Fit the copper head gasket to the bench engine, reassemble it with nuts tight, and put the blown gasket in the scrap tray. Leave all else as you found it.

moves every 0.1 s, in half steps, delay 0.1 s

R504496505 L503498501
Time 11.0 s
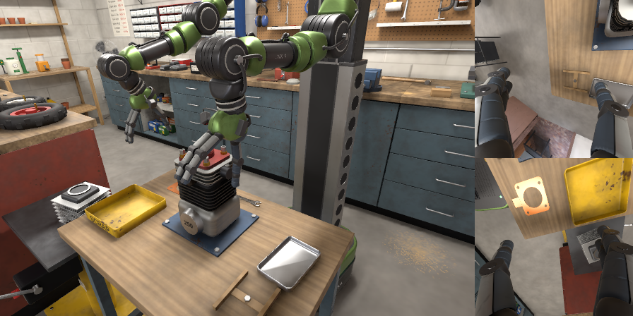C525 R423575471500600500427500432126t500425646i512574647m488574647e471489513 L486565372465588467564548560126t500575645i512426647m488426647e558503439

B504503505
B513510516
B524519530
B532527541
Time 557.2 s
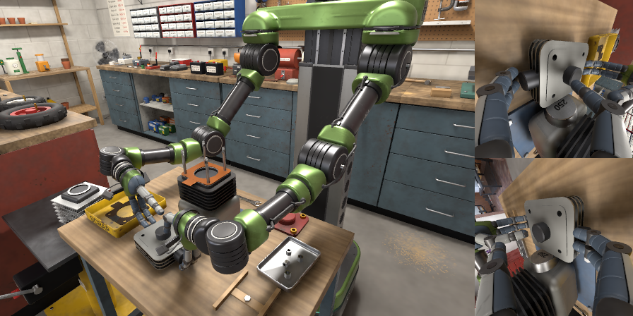C525 R438614402548573451449569552106t500414641i512537645m488538646e470592491 L457617382451573547449432552082t500536646i512436650m488437649e554575407

R507504495499498498500i500497503m500497502 L496504510i500501501
Ri500493503m500495503 L496506510i500503502m500501501
R507504495m500493503 L496506510i500505502m500502501
Ri500493502m500493502 L498506510i500509502m500505501
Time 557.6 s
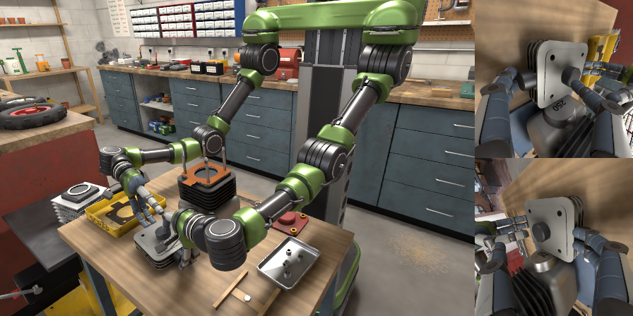C525 R437614402548573452449568552105t500414641i512536647m488537647e470592490 L456616383452574547448433553084t500536646i512434650m488435649e554575408

Ri500494501 Li500508502m500508502
Ri500495499m500495498 Li500506501m500510502
Li500506501m500511502
Lm500512502
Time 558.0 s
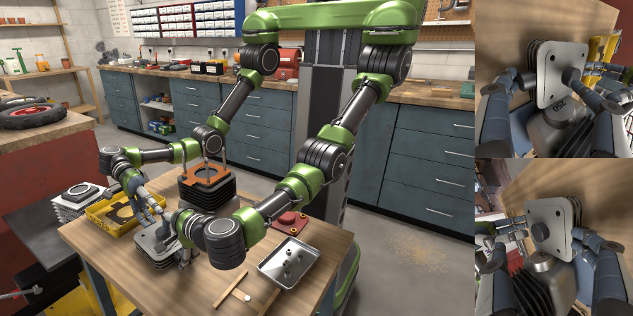C525 R437614402548573452448568552103t500414641i512534648m488535648e470592490 L456617383452575546447434553083t500536646i512435650m488436649e553575408

Ri500503499m500502499 Li500507501m500513502
Ri500504498m500503498 Li500495497m500504500
Ri500505498 Li500507501m500510501
Rm500501500 Li500518503
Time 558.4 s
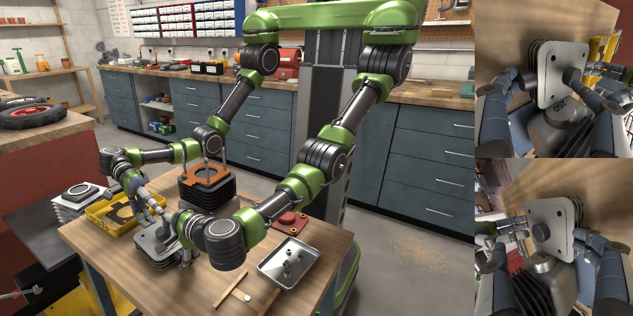C525 R438614401548573452448568552106t500414641i512537645m488537645e470592490 L456617383452575546447433553083t500536646i512435649m488436648e554575408

Ri500502502m500499502 Li500518504m500510502
Ri500498503m500496503 Li500515503m500508502
Lm500507501
R507506497497500499500 Li500513502
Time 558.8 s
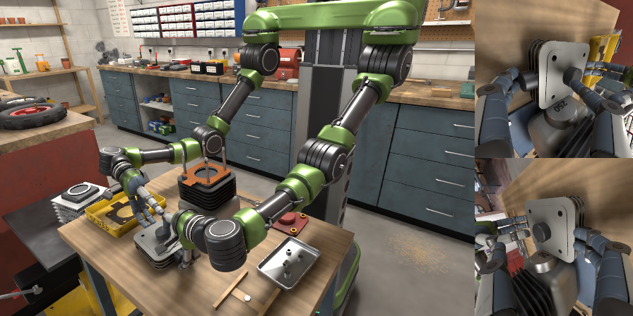C525 R438613401548573452448568552106t500414641i512538646m488538647e470592490 L456617382452575546447433553081t500536646i512438650m488438648e554575408

hold
R509504496 Li499513502m500508501
hold
hold
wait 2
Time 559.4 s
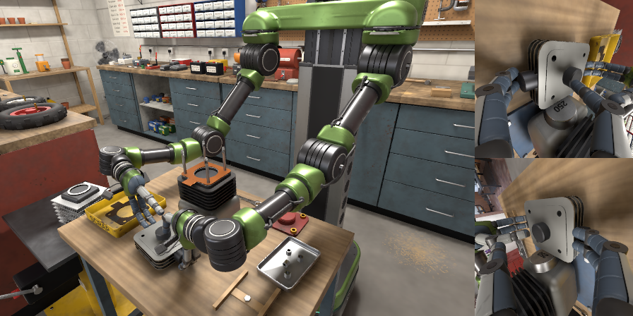C525 R438614402548573452448568552105t500414641i512537647m488537647e470592490 L456617383452575546447433553081t500536646i512438649m488438647e554575408

L498502512
hold
L499504509
L499506509
hold
L499506509
L499506509
L499508509
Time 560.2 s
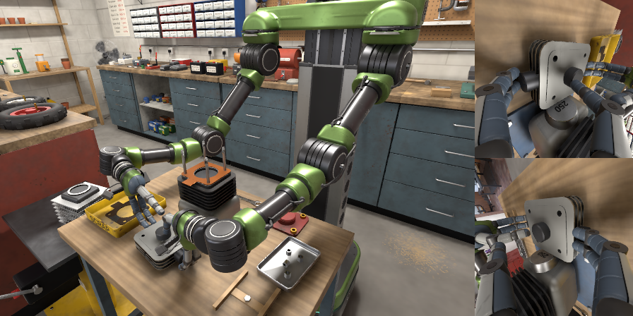C525 R438614402548573452448568552105t500414641i512537647m488537647e470592490 L457617382452575546447433553079t500536646i512439650m488439648e554575407

L499508509
L499508509
L499508509
L500508511i500509502
Li500508502m500506500
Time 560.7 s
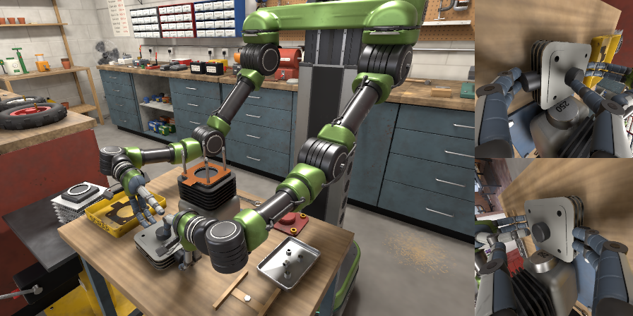C525 R438614402548573452448568552105t500414641i512536647m488537647e470592490 L457618382452575546447434553077t500536646i512442650m488441648e554574407

Li500507502
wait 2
R508502494499498498500 L500504511i500506501
R510502494 L504502509m500505500
R513500490499494498500 L508500508506498504500
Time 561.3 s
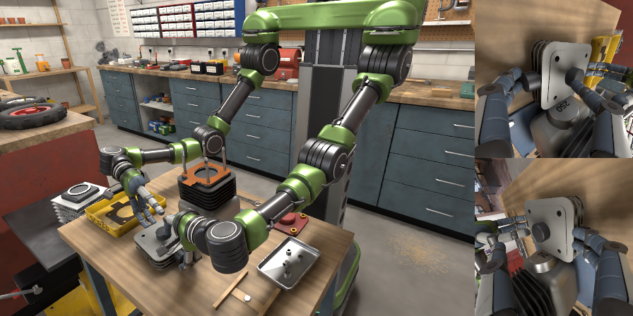C525 R438614401548573452448568552105t500414641i512536647m488536647e470592490 L457618382452575546447434553076t500536646i512442650m488442647e554575407

R517500489 L512496508505496502500
R520498485497492497500 L516496506505494502500m500505500
R522500484497492497500 L519496505503492503500
R524500484497490497500 L520498502503492503500m500505500
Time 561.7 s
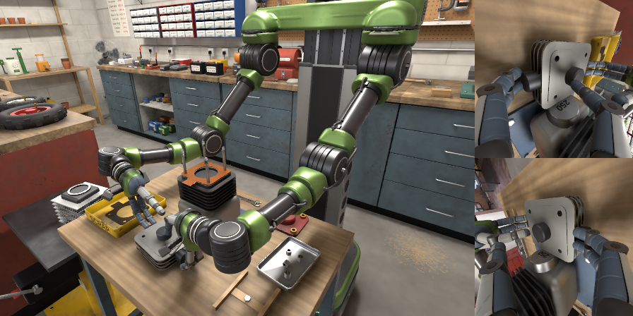C525 R438613401549573453447568551106t500414641i512538647m488538647e470591489 L458618382451574546447433551076t500536646i512442650m488443647e556579408

R525502483497490499500 L520498502503492501500i499508502
R525502483499490498500 L520498500503492501500i499509502
R525502483499492498500 L520498500503492501500
R525504483498492496500 L520498500503492501500
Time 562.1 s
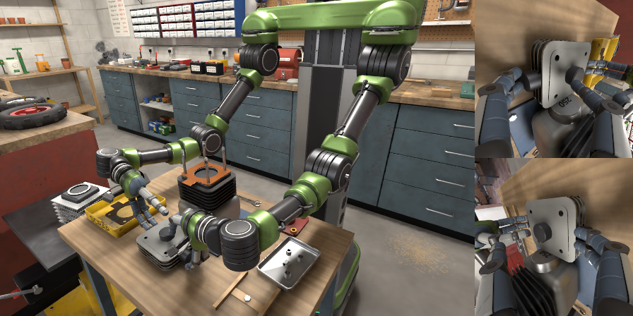C525 R440613399551573456444568548108t500414641i512539647m488540647e469589487 L461618381449574544445433549075t500536646i512442651m488444647e560584411

R525504483497492497500 L518498501503492501500
R524504485497492497500 L515498500503492501500i500510502m500504500
R522504486 L511498500i500511502m500505500
R520504490i500495499m500495499 Li500512502
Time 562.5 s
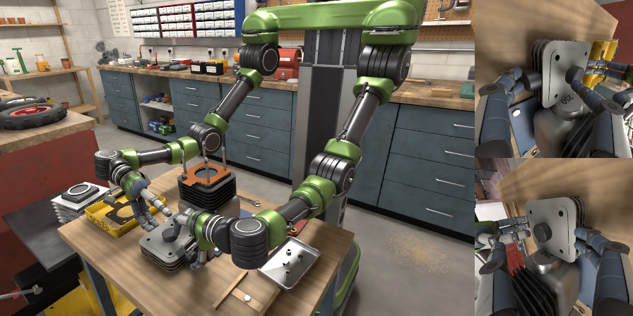C525 R442613398553573458442568546108t500414641i512539647m488540647e469587485 L464618381447574542443432546074t500536646i512443651m488445646e563589413

Ri500492498m500492498 L504498505i500512501m500505500
Ri500490498m500490498
Ri500487498m500486498
Ri500486499m500485499
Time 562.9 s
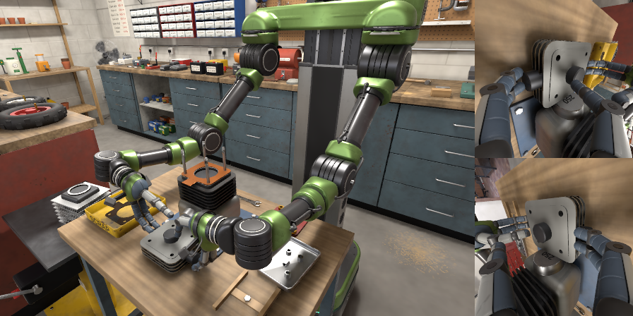C525 R443613397554574458442568545107t500414641i512538646m488539646e469587484 L465618380446574541442432545073t500536646i512444651m488447646e564590413

Ri500488500m500487500
Li500494496m500495500
Li500494496m500493500
Li500494496m500493500
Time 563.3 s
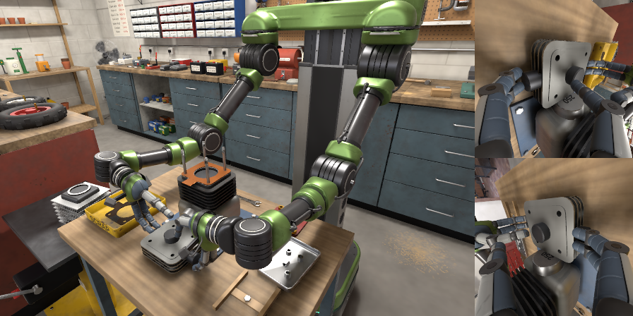C525 R443614397554573458442568545105t500414641i512536646m488536646e469587485 L465618380446574541442432545075t500536646i512442650m488444646e564590413

Li500494496m500498501
Ri500502500m500502500 Lm500505502
Ri500505501m500504500 Li500501498m500513502
Ri500507500m500506499
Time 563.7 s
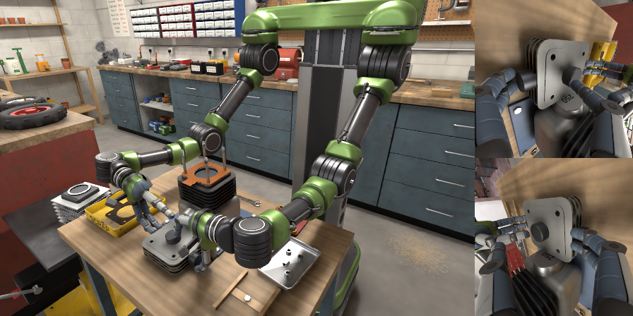C525 R444614397554573458442568544103t500414641i512534646m488534647e469587485 L465617381446574541442432545084t500536646i512434645m488435645e564590413

Ri500506500
Ri500504500m500501500
Ri500501501m500498501
hold
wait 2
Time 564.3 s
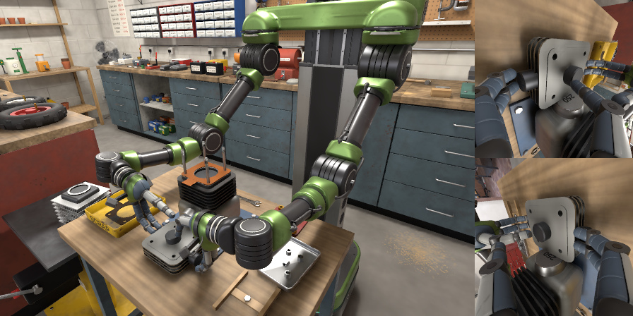C525 R444613396554573458442569544107t500414641i512538647m488538647e469587484 L465618380446573542442432545081t500536646i512436644m488438646e564590413

hold
R499500503500498500500 L504496500
R493500505503496501500 L511496495
R490500506504498505500 L517496489
R489498509506498508500i500498500m500498500 L522496484
R492498508506500508500i500497499 L524496484
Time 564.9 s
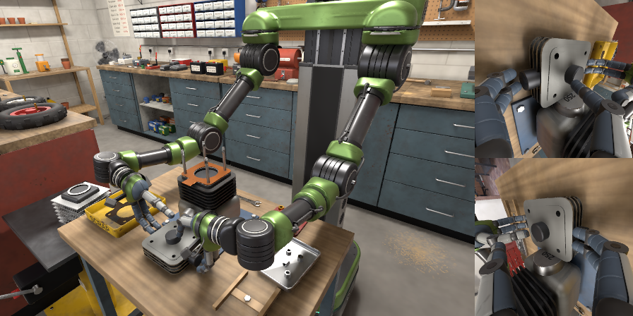C525 R443614397554574460441568544105t500414641i512537647m488536647e468586484 L467618380446573542442432545079t500536646i512436644m488443647e565590413

R494498507505500507500 L524498484m500503500
Ri500499500m500501500 L517498489
Ri500501500
hold
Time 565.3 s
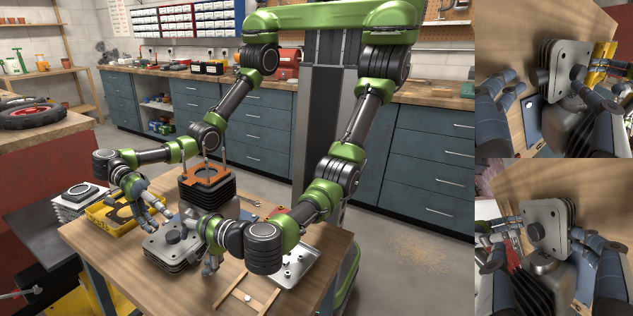C525 R441614398551577462439564546104t500414641i512535646m488535647e468586484 L470617377446573542442432545076t500536646i512436644m488449647e567590412

Ri500501500 L503498501
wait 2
Li500516503m500515500
Li500517502
R503498501 Li500517502
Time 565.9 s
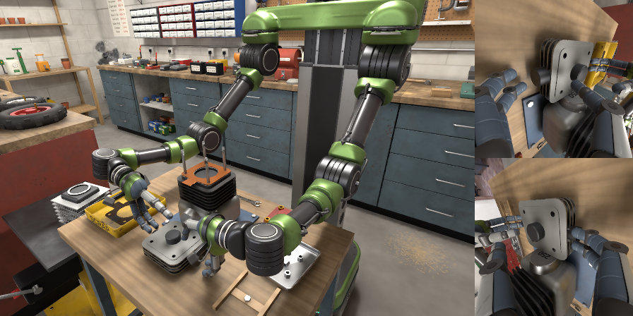C525 R441614398551577462439564546104t500414641i512536646m488536647e468586484 L470617377446573542442432545073t500536646i512439644m488452647e567590412

Li500515501
Li500512501
hold
hold
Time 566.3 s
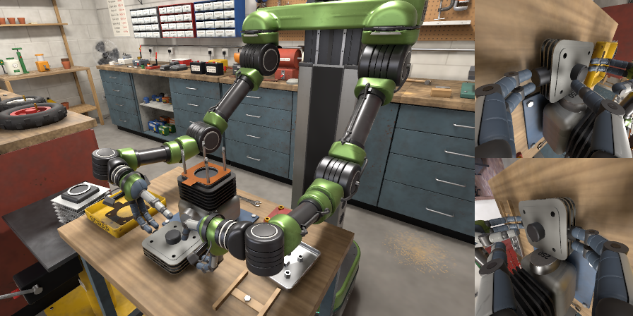C525 R441614398551577462439564546104t500414641i512536646m488536647e468586484 L470617377446573542442432545057t500536646i512460647m488463647e567590412

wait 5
L501498502
hold
hold
Rt500499499
Rt500506503
Rt500503501
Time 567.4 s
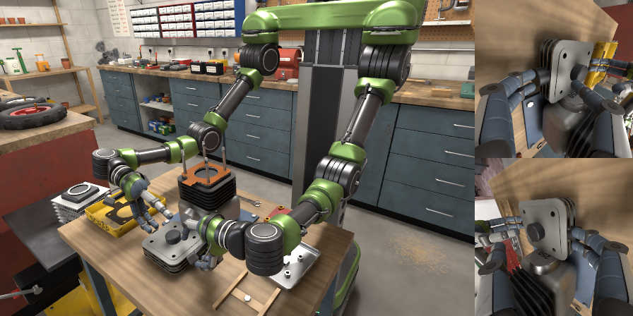C525 R441614398551577462439564546104t500414641i512536646m488536647e468586484 L470617377446573542442432545055t500536646i512463647m488463647e567590412

Rt500506502
Rt500506502
Rt500508502
Rt500509502
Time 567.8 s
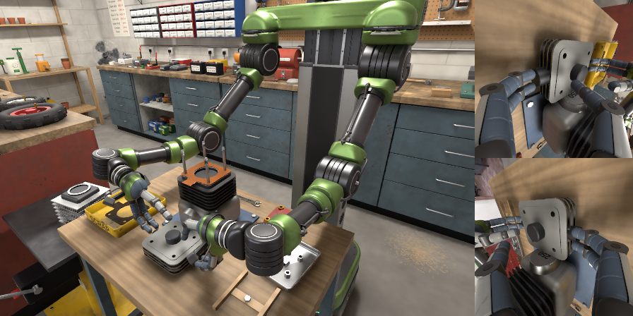C525 R441614398551577462439564546096t500422644i512536646m488536647e468586484 L470617377446573542442432545055t500536646i512463647m488463647e567590412

Rt500509502
Rt500510502
Rt500510501
Rt500509500
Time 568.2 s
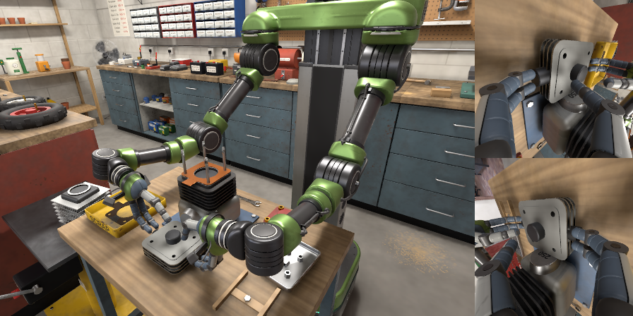C525 R441614398551577462439564546085t500434646i512536646m488536647e468586484 L470617377446573542442432545055t500536646i512463647m488463647e567590412

Rt500509500
Rt500509499
Rt500508499
R506498500 L502504499497500499500
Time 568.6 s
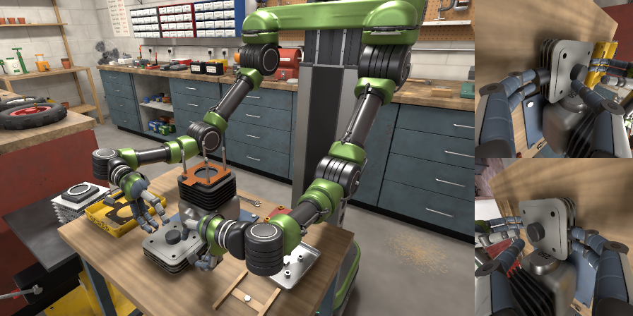C525 R441614398551577462439564546073t500446646i512536646m488536647e468586484 L470617377446573542442432545055t500536646i512463647m488463647e567590412

R514496496500502500500 L500514500496498495500
R517498493 L500522500493498494500
R515500494 L498522501
R509504496 L499516503
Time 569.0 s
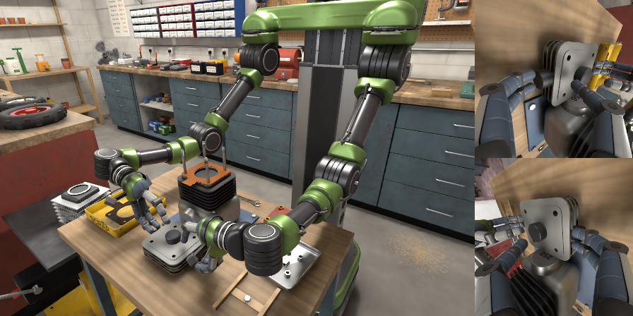C525 R443614397551577461439564547069t500449645i512536646m488536647e469586484 L470620376447575540440434546055t500536646i512463647m488463647e566590412

R506508498 L499510503
R504510500 L500506504
R506512500 L498504505
R507514497i500503501m500503500 L496502506
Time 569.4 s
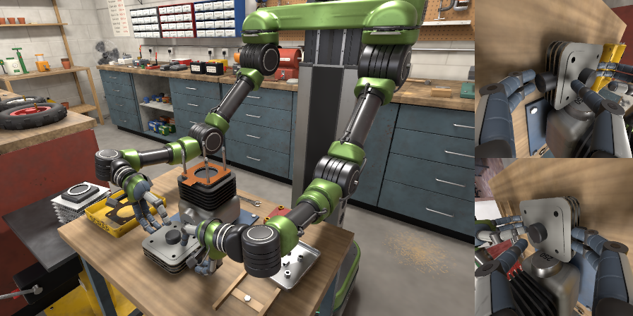C525 R443614397551577461439564547068t500449645i512534646m488534646e469587484 L469622377448576539440435546055t500536646i512463647m488463647e566590412

R509516496i500505501m500505501 L494502507
Ri500507502m500508501 L492500508m500501499
R511516495i500508502m500509502 L490500508i500502500m500503499
R513516495i500509502m500510502 L489500509i500505500m500505499
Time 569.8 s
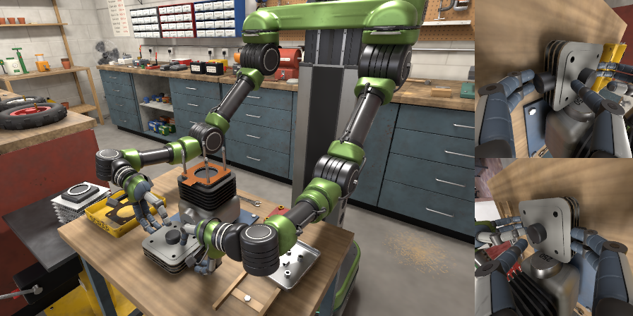C525 R444615396550578461438563547067t500449645i512534646m488534646e470587484 L469622378448576539440435546057t500536646i512462647m488462647e566590413

L487500510i500507499m500507499
L487502510i500510499m500510499
R511518495 Li500513498m500513499
L489498509
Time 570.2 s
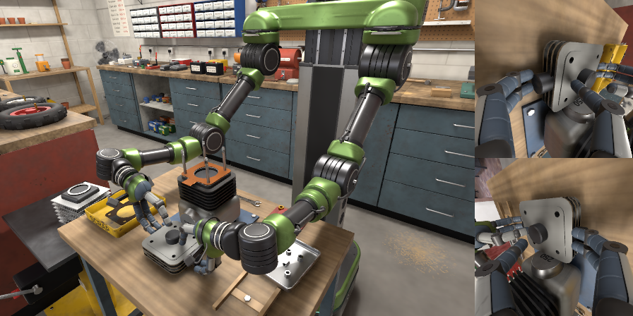C525 R444614396549578462438562548069t500449645i512535647m488535646e470587483 L468622378448577538439436546057t500536646i512461646m488461646e565590413

L489494509
L488490512
L488486512
L488484512
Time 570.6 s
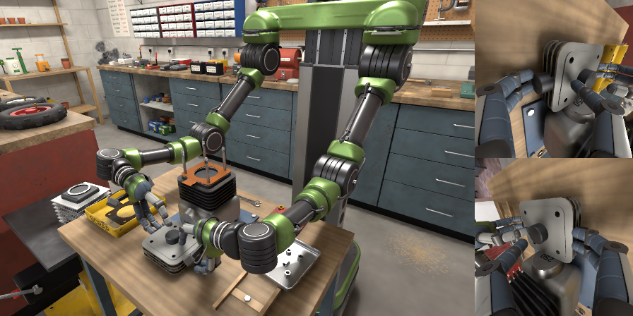C525 R444614396549578462438562548069t500449645i512536647m488536646e470587483 L468622378449577538439436546058t500536646i512461646m488460646e565590413

L489482509
L489484509
L489486509
hold
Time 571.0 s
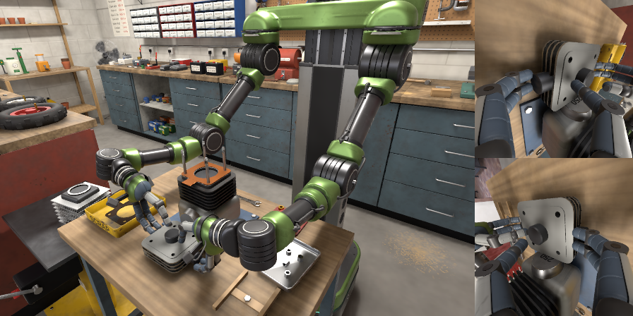C525 R444614396549578462438562548070t500449645i512536646m488536646e470587483 L468620378449577538439436546059t500536646i512460646m488460646e565590413

hold
hold
L490494508508502510500
R511520495 L492492508513502516500
L495494504516502524500
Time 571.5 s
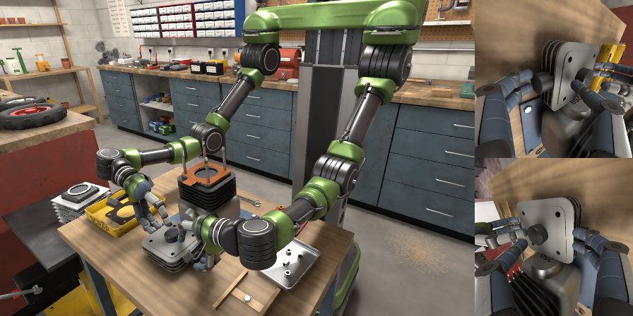C525 R444614396549578462438562548070t500449645i512537646m488537646e470587483 L468620378448576539439435546059t500536646i512460646m488460646e565590413

R511522495 L497494503519500525500
Ri500499500m500499501 L497496503520500526500
Ri500498500m500498502 L495496504521500528500
L495496504521502528500
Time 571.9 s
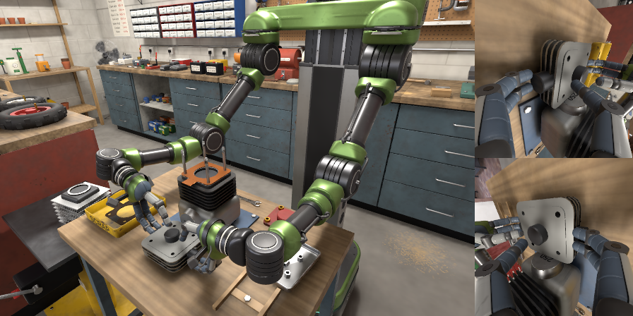C525 R444615396549578462438562548070t500449645i512536646m488536646e470587483 L469619377441567545447425540059t500536646i512460646m488459646e566590411

Ri500501502m500499503 L495496504521500528500
L499496503516500522500i500501501m500501500
Ri500506502m500506502 L503496501511500515500i500499502m500498501
Li500498502m500498501
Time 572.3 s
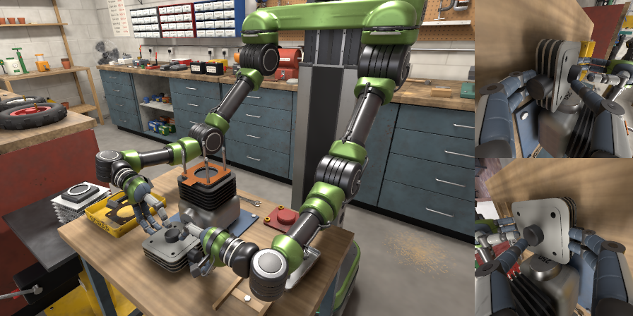C525 R444616396550578462438563548063t500449645i512530646m488529646e470587483 L467619378432553551458415532054t500536646i512464646m488465646e567589410

L499496503i500504501m500503500
Li500509499m500508499
L497496503501500502500i500512498m500512498
hold
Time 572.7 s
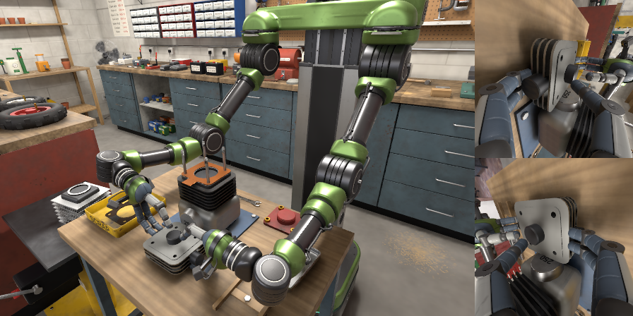C525 R445615395550578462438563547063t500449645i512530646m488529646e470587483 L468619378431549553461413530059t500536646i512460648m488460647e566588409

hold
R505510502
hold
R503506503
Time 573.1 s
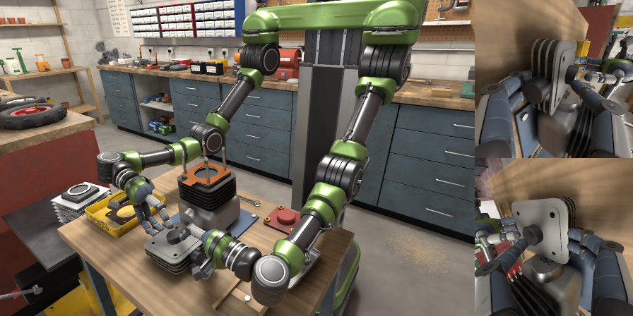C525 R445616395550577461438564547062t500449645i512529646m488528646e470587483 L468619378431549553461413530054t500536646i512465647m488465646e566588409

R500498504i500509501m500510501
R498490505499500498500i500515501m500515501
R494484507497500497500i500516501m500517501
R491484510496500495500i500517501m500517501
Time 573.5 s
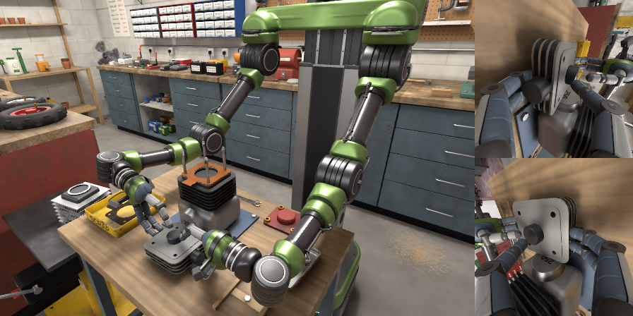C525 R445615395551577461439564547068t500449645i512534647m488534646e470587483 L468620378431549553461413530053t500536646i512465647m488465646e566588409

R485490515494500492500i500514500m500516500 L502496504
R485496517495500493500i500507500m500510500
R490496513496500495500i500494500m500496500
Ri500489500m500489500
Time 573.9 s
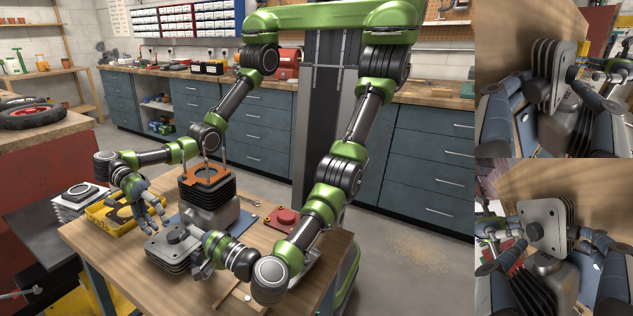C525 R442614397554574459441567545082t500449645i512548647m488549647e468586484 L467620378431549553461413530054t500536646i512465647m488465646e566588409

Ri500490499m500489499
Rm500493499
R501498502i500497500m500496500
hold
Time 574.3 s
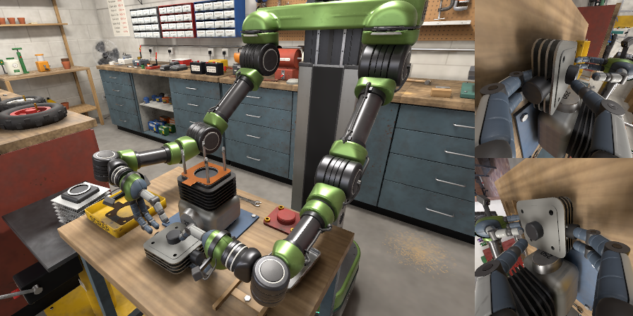C525 R442613397554573459442568545071t500449645i512537646m488537646e468586485 L467620378430549553462413530054t500536646i512465647m488465646e566588409

hold
Rt500510500
Rt500518500
hold
hold
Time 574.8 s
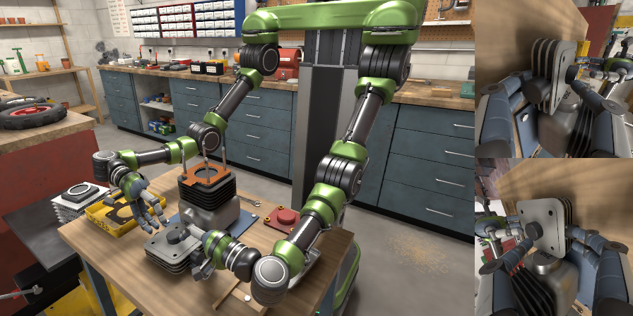C525 R442613397554574459442568545057t500462646i512536647m488536647e468586484 L467620378430549553462413530054t500536646i512465647m488465646e566588409

hold
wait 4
R500510504497500499500
R499524507497500497500
R499534507496500495500 L502498504
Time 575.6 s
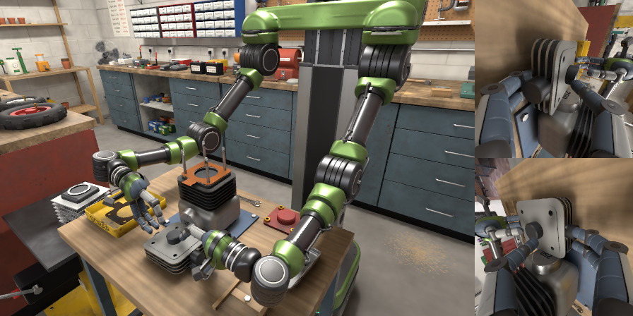C525 R442614397554573459442568544052t500467645i512536647m488536647e468586484 L467620378430549553462413530054t500536646i512465647m488465646e566588409

R500538504496500495500
R504532500 L502500504
R507526497
R511518495
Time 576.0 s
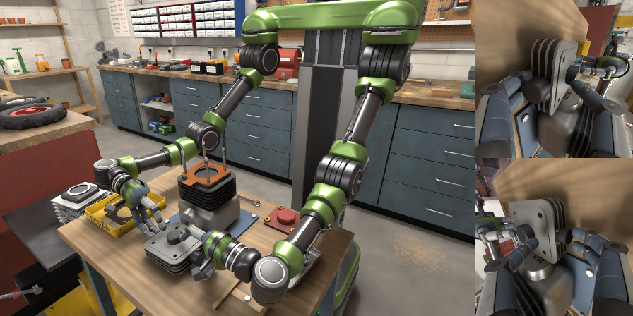C525 R441620398556571457443570543052t500467645i512536647m488536647e467585485 L467620378430549553462413530054t500536646i512465647m488465646e566588409

R511512495
R513506495 L501498502
R513502495
R515502494i500501500m500501500 L500498504
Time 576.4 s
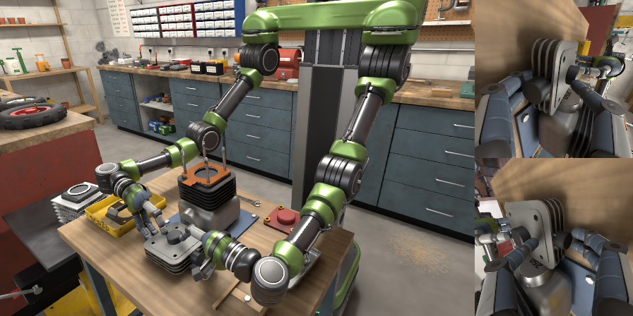C525 R442622397556571457443570543051t500467645i512535647m488535647e467585484 L467620378431549553462413530053t500536646i512465647m488465646e566588409

R514502492i500502500m500502500 Li500498500m500498501
R514502492 L498498505i500497500m500496501
R514502492m500501501 L498498505i500497499m500496501
R513500495498500496500i500499500m500499501 L498500505i500500499m500499500
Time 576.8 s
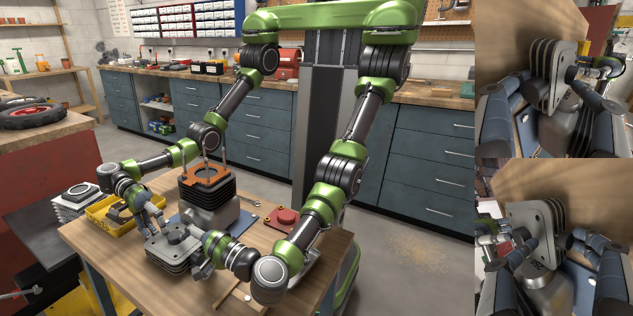C525 R443622396555572457443570543053t500467645i512537646m488537646e468586484 L467620378431549553461413530056t500536646i512462647m488462647e566587409

R511498495498500494500 Li500504499m500502500
R512494497494500492500i500496500m500496500 Li500507499m500506499
R510490498492500490500i500493501m500493501
R508488499491500489500i500490501m500490501
